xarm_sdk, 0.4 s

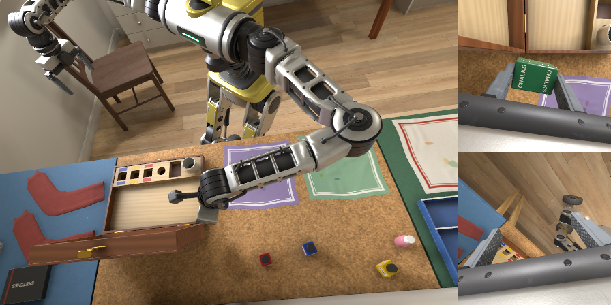R 400 -340 270, 0 0 -100, -95 -31 0, 110. L 431 302 151, 19 -28 -94, -83 -55 0, 61. Base. Camera 451 545 793, -26 -42 -87, -66 73 -16
right.set_servo_cartesian([400.3, -340.2, 270.3, 179.9, 0.2, -71.8])
right.set_gripper_position(850)
left.set_servo_cartesian([430.6, 302.2, 151.5, -179.7, -19.5, -56.4])
left.set_gripper_position(473)
base.move(0.0, 0.0, 0.0)

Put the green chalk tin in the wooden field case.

right.set_servo_cartesian([400.3, -340.4, 270.1, 179.9, 0.2, -71.8])
left.set_servo_cartesian([407.8, 201.7, 157.2, -180.4, -20.3, -53.9])
left.set_gripper_position(401)
base.move(0.0, -0.1, 0.0)
